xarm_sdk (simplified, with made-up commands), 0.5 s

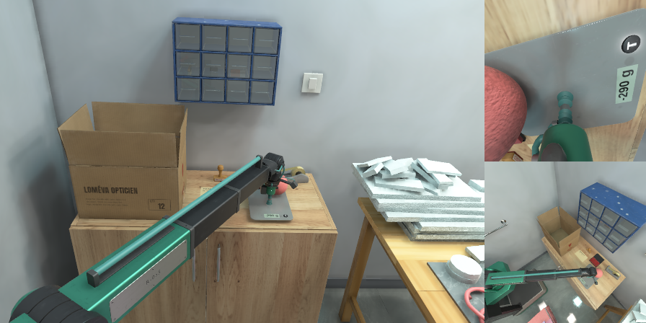R 799 -495 17, 0 0 -100, -100 0 0, 0. Camera -387 -285 825, 89 -7 -46, -5 -100 6
arm.set_servo_cartesian([798.9, -495.4, 17.4, 179.9, -0.2, -89.8])
arm.set_gripper_position(0)

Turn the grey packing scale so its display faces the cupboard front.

arm.set_servo_cartesian([798.8, -495.3, 13.4, 179.8, -0.1, -90.0])
arm.set_gripper_position(850)
